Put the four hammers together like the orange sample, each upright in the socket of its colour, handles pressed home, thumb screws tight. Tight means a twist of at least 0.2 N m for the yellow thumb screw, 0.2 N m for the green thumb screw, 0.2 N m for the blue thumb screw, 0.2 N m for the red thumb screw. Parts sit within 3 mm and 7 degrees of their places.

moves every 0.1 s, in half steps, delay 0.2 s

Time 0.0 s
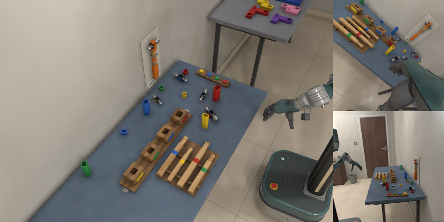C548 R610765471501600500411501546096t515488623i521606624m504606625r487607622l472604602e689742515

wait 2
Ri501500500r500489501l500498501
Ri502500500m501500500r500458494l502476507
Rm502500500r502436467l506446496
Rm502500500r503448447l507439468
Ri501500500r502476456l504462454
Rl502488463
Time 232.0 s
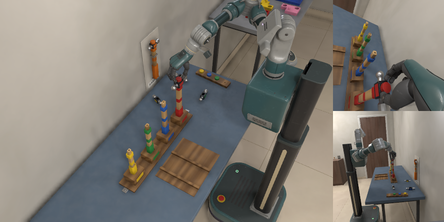C548 R502743525496600499409496459027t515526624i524567625m506569625r490541566l479539559e587687591

Rt500499500i500496500m500495500
R501500498t500505499i500498499m500499499r500500499l500500499
Rt501514496i499495498m500496498r500500497l500500498
Rt502524492i499491497m500492496l501500497
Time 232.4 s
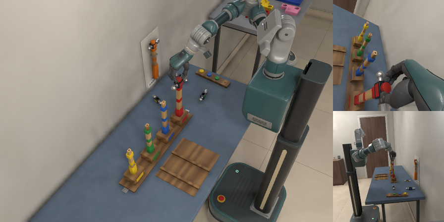C548 R502743525496600498409496460023t515527624i524564625m506565625r490540566l478539560e587687591

R499500498500502500500t503525491i498489497m500489496r500500497
R499498496500520500500t502524491i498488496m500488495r500500497l501501497
R501498496500542500500t502524491i498488496m499487495r500500497
R501498496500566500500t502523492m499488495r500500497l501501498
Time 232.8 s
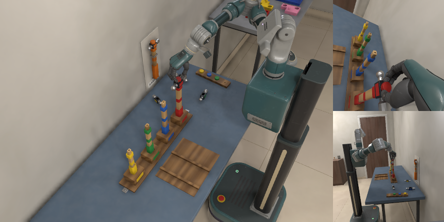C548 R502743525496600498406496465018t515531624i523563625m506565625r490540563l479539557e586687590

R501498496500584500500t503521493i499490497m499489496r500500497l500500498
R500500494500598500500t503520493i499491497l500500498
R499500496500606500500t502518494m500490496r500501497l500500498
R499498496500610500500t502517495i498493498m500491497l500501498
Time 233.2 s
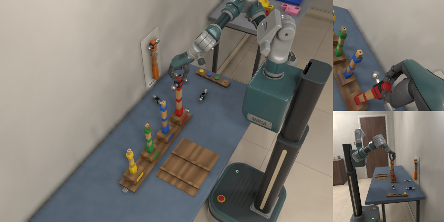C548 R502743525497600500402497521018t515531624i524562625m505565625r490540559l479540554e579678583

R501498498500610500500t502516495
R501500496500610500500t502515495m500492497r500501499l500501499
R501500498502610499500t502514496i499493498l500501499e427486417
R501500496501610498500r499501499
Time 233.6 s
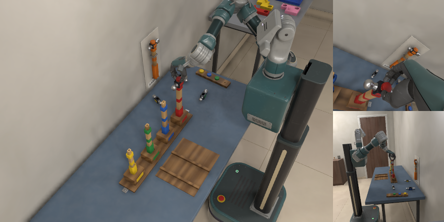C548 R501743525497600503455496589019t515531624i523563625m506566625r490541557l478541552e562671567

R503500495499610498500r499501499e447498428
R501500498498610501500e460494432
R501498498500610500500e461518457
R501500498500610500500e458552491
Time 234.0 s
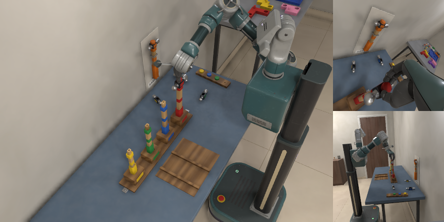C548 R502743525501600504523496597019t515530624i524562625m506565625r490542556l478542551e552669551

R500500500498608501500
R500500500498608501500
R501500498500608500500
R503500497500608500500
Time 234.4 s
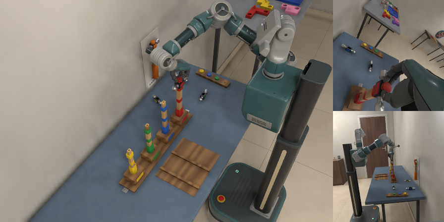C548 R501743525503600502586496552019t515530624i524562625m506565625r490542556l478542551e545678550

R502500499498608501500
R502500499499610502500
R502500499500610500500
R504498499500608500500
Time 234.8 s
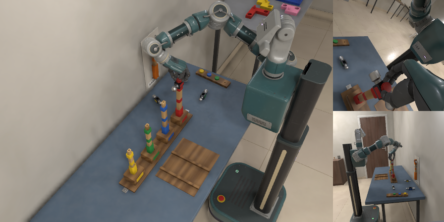C548 R501743525504600499597496475019t515530624i524562625m506565625r490542556l478542551e547681557

R501498498498608501500
R501498498499610502500
R501498498499610502500
R501498498500608500500e586460540
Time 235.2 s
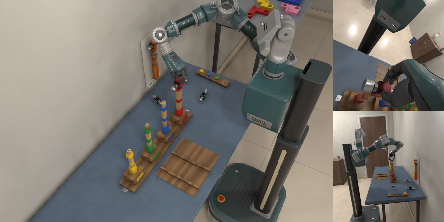C548 R502743525502600497541496409019t515530624i524562625m506565625r490542556l478542551e560679571

R503498495498608501500
R503498495499608502500
R501498496501608502500
R501498496501596502500i499494498m500493498r500501500
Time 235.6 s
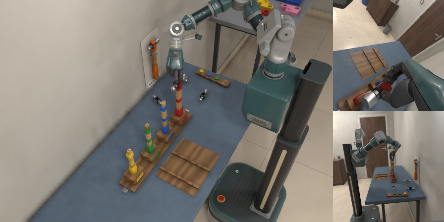C548 R502743525499600496464496407019t515530624i524562625m506565625r490542556l478542551e578669577

R501498496501574502500t501514496
R499498498501540502500t501506498i500497499m500497499
R498498499500508500500t501500500i499500500m500500499r500499500
R499498498500478500500t500499500i500501500m500501500
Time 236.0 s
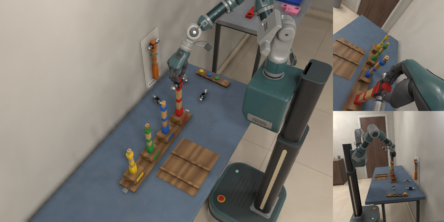C548 R502743524497600497428496431019t514530624i524562625m506566625r490543556l478542551e586656568

R500498500500458500500t500499500i500502500m500502500
R499498498502434499500t500498500i500502500m500502500
R499500498502410499500t500497500i500503500m500503500
R499500496500394500500t500493500i500507500m500505500r500498502l500499501e426574516
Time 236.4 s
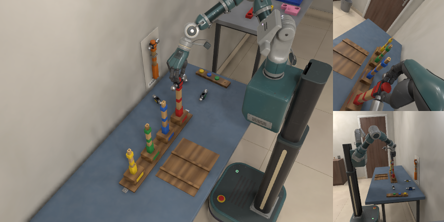C548 R502743525498600497450496414024t515527624i524564625m506568625r490542556l478542551e583664575

R499500496500390500500t500493500m500504500r500499506l501498505
R500500494502390499500t500496500i500505500r500499506l500499504
R501500496502390499500t500499500l501498504
R501500496501390498500t500501500r500500502l501498503
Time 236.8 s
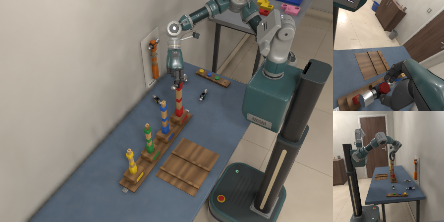C548 R501743525500600496525496403036t515521624i524571625m506572625r490540561l478540555e566677575

R501500496501390498500r500500502l501499503e422524435
R501500496504390499500r500500502
R503500495504390499500r500500502
R503500495504390499500r500500502l500500501
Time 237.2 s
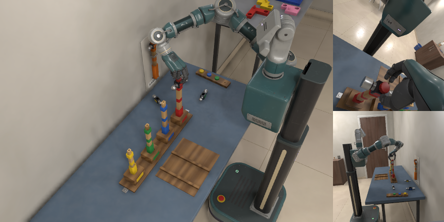C548 R501743525503600498591497459036t515521624i524572625m506572625r490540564l479539558e551682563

R501500496502390499500l500500501e470488446
R501500496502390499500e486470448
R501498496504390499500
R503498495504390499500
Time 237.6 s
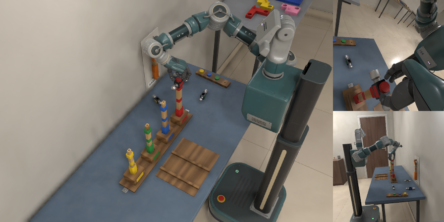C548 R501743525503600500596497527036t515521624i524572625m506572625r490540566l479539559e545680552

R501500498502390499500e515466494
R501500498502392499500e533442491
R503498497502392499500
R503498497502392499500e543466529
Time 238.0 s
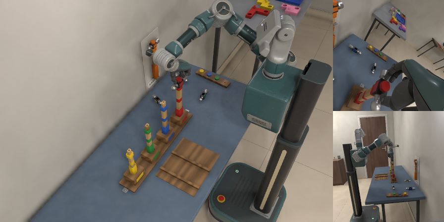C548 R501743525502600503548496588036t515521624i524572625m506572625r490540566l479539559e549672550

R502500499500392500500
R502500499500392500500
R502500499500390500500e558514581
R502498499502390499500
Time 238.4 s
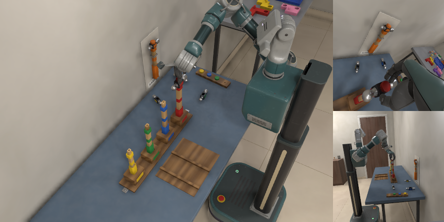C548 R502743525499600504471496596036t515521624i524572625m506572625r490540566l479539559e558667559

R502498499502392499500
R501498498500392500500
R501500498500392500500e581552583
R500500500500398500500
